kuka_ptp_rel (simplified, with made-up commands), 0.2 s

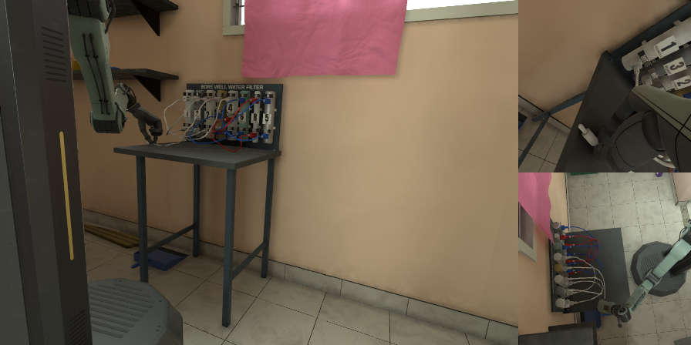R joints -32 33 83 -41 -102 34, 657 204 741, -13 -31 -94, 92 -38 0, 0, tips 20 46 147, 22 66 149, 8 53 89, -13 49 79. Torso joints 455. Base. Camera -565 -648 887, 95 23 -20, 24 -97 5

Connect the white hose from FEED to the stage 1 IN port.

PTP_REL {A1 0.32, A2 -0.73, A3 1.65, A4 2.26, A5 1.08, A6 1.80}
SET_thumb({thumb_x -1.0, thumb_y -4.6, thumb_z 0.8})
SET_index({index_x -1.8, index_y 3.9, index_z 1.0})
SET_middle({middle_x 0.0, middle_y -0.1, middle_z 2.2})
SET_ring({ring_x 0.0, ring_y 0.5, ring_z 1.7})
